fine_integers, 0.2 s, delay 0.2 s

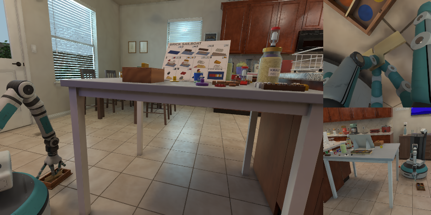R 379 229 145, -2 6 -100, 30 -95 -6, 0, tips 0 -7 145, 95 -31 143, 5 6 147, -6 6 147, -94 -30 144. Base. Camera 200 -1086 888, 67 71 -21, 73 -68 3
37859,22896,14495,-30463,-4757,172,0,0,-724,14474,9536,-3129,14292,512,607,14724,-575,624,14696,-9383,-3033,14359,0,0,0

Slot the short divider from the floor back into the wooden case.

37886,22741,14695,-30996,-4859,-50,2090,0,1740,12675,9937,-3267,14003,-1292,-1690,12425,1126,-1378,12795,-9204,-3027,14426,4,-7,1
